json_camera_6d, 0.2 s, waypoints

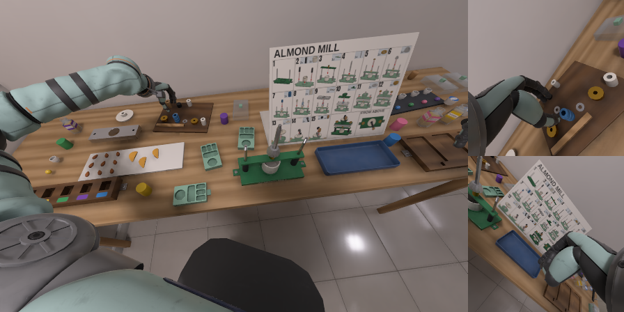R 399 -22 271, 6 56 82, -11 -82 57, 0, tips 18 37 68, 14 41 104, 5 37 62. L -243 -195 596, 7 51 86, -15 85 -50, 35, tips 13 -16 105, 20 -63 105, 5 -63 105. Base. Head 17 46. Camera 470, -6 -55 -84
{"right": {"position": [0.399, -0.022, 0.271], "rotation": [-0.992, 0.126, -0.010, -0.109, -0.816, 0.568], "gripper": 0.000, "thumb": [0.018, 0.037, 0.068], "index": [0.014, 0.041, 0.104], "middle": [0.005, 0.037, 0.062]}, "left": {"position": [-0.243, -0.195, 0.596], "rotation": [0.986, 0.095, -0.135, -0.151, 0.853, -0.501], "gripper": 0.035, "thumb": [0.013, -0.016, 0.105], "index": [0.020, -0.063, 0.105], "middle": [0.005, -0.063, 0.105]}, "base": [0.000, 0.000, 0.000], "head": [0.299, 0.799]}

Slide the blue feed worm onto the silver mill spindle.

{"right": {"position": [0.399, -0.022, 0.271], "rotation": [-0.992, 0.126, -0.010, -0.109, -0.816, 0.567], "gripper": 0.000, "thumb": [0.019, 0.038, 0.068], "index": [0.014, 0.041, 0.104], "middle": [0.005, 0.037, 0.062]}, "left": {"position": [-0.243, -0.189, 0.604], "rotation": [0.986, 0.095, -0.135, -0.151, 0.852, -0.501], "gripper": 0.035, "thumb": [0.013, -0.015, 0.105], "index": [0.020, -0.063, 0.105], "middle": [0.005, -0.063, 0.106]}, "base": [0.000, 0.000, 0.000], "head": [0.299, 0.799]}
